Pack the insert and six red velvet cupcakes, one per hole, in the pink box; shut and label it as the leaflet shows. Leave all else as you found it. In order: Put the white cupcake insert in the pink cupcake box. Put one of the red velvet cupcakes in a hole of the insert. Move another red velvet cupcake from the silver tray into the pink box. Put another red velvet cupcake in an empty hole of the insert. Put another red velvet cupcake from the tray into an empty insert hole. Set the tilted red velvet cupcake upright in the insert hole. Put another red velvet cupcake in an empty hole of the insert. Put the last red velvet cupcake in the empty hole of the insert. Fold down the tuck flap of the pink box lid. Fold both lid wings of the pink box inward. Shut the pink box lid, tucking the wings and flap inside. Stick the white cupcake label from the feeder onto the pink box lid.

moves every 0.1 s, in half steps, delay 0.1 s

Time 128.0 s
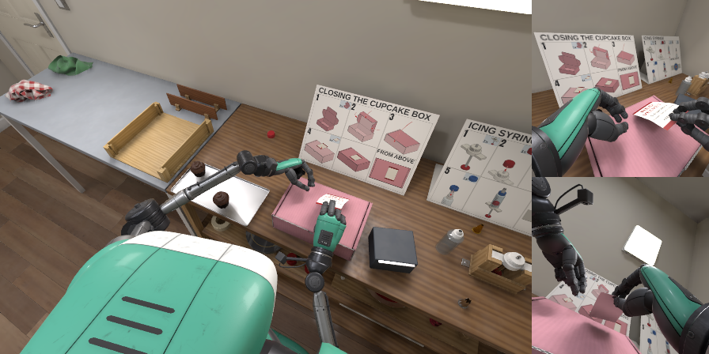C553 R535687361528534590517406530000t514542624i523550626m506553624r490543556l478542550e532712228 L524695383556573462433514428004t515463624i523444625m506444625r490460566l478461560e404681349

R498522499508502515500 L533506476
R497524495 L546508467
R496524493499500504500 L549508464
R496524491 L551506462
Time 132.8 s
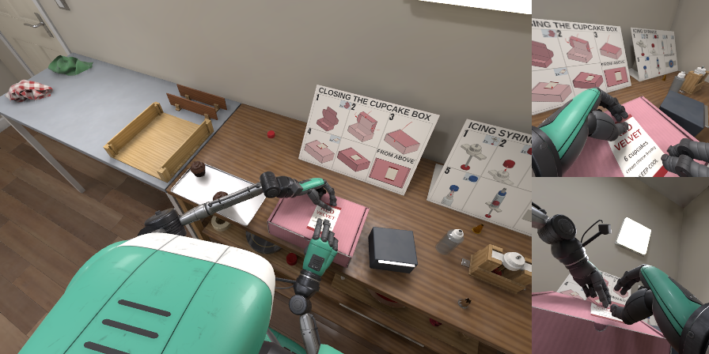C553 R528697348524534591532409525026t515526624i524567626m506567625r490540566l479540560e530710216 L541705370557573463433516427005t515463625i523444625m507442626r490460566l479461560e416687346

R523488482e520490479 L498496499m499486505
R542478468t500496500i500504500m500504500e528480463 L491482488m499487505
R561472461496496499500t500490500i500510500m500510500 L481478463m499497501
R575468462494492499500t500485500i500515500m500515500 L470486443m500511496
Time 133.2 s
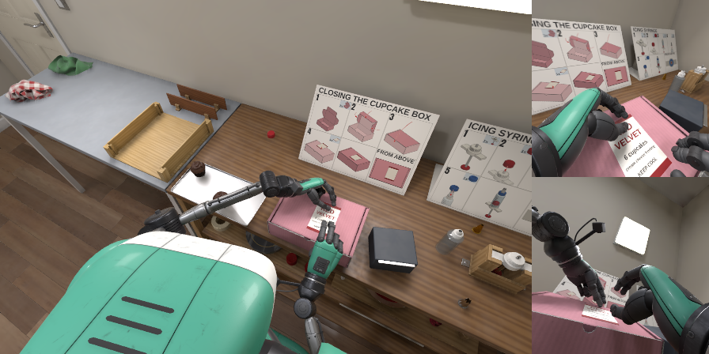C553 R531696346524534591532409526026t515526624i524567626m506567625r490540566l479540560e533708212 L540704370556574463433514427011t515463625i523444625m507430630r490460566l479461560e415687346

R590468473489486498500t500486500i500513500m500513500 L468500440m500514495
R600470487487482497500t500491500e590446473 L474510451m500512496
R608472498485482497500 L485522473m500506498
R611474501483482498500 L492520485
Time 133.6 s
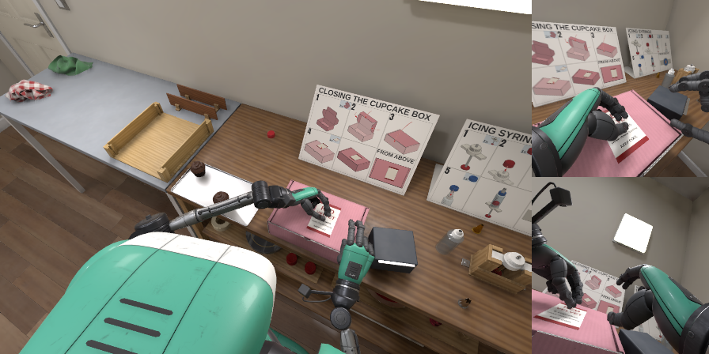C553 R547690339517539590529410533056t515512624i524582626m506582625r490540566l479540560e547698204 L534702359557573462433514427006t515463625i523444625m506440627r490460566l479461560e408690343

R609474501483480498500 L492498485m500501499
R602472499485480499500 L488480474e486494501
R590474498487484499500 L481484461
R571480498489488498500 L478502458
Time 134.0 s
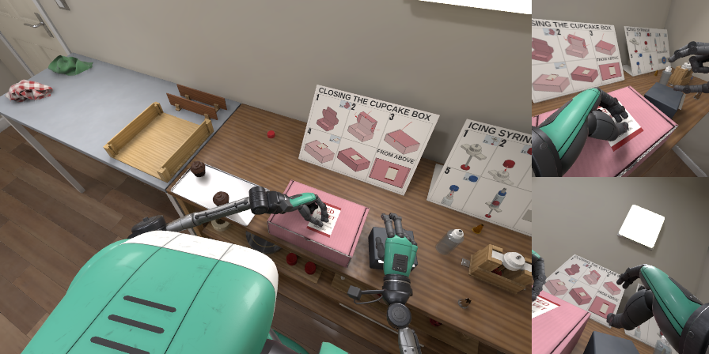C553 R569685339505550587521415548060t515509624i524584626m506584625r490540566l479540560e566682202 L532704355556573462433514427004t515463625i523444625m506444626r490460566l479461560e405690342

R547488499494492499500 L483520473
R527494500496496499500 L493524489
L499516496500500502500
L500508498500500502500
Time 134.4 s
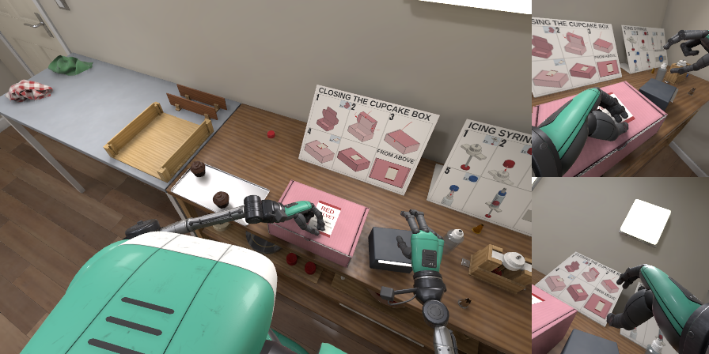C553 R582682339498555583516418555060t515509624i524584626m506584625r490540566l479540560e571677202 L529705348557573462433514427004t515463625i523444625m506444625r490460566l479461560e401691339

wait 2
Lm500500501
hold
R498500499
hold
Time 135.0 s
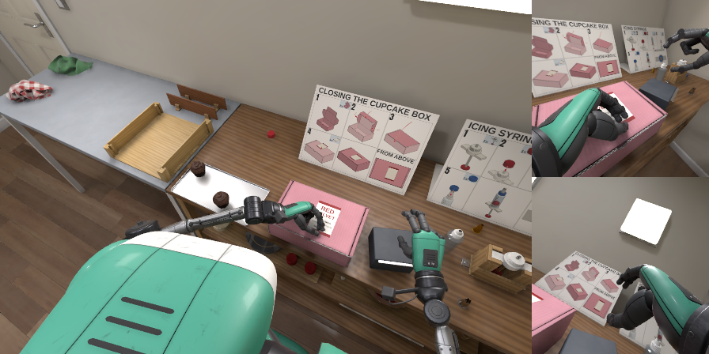C553 R582682339498556583516418555060t515509624i524584626m506584625r490540566l479540560e571676202 L529705348557573463433515427004t515463625i523444625m506444625r490460566l479461560e401691339

hold
R500500500
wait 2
L500482500t500505500i500495500m500494501
L498456500t500511500i500489500m499486501
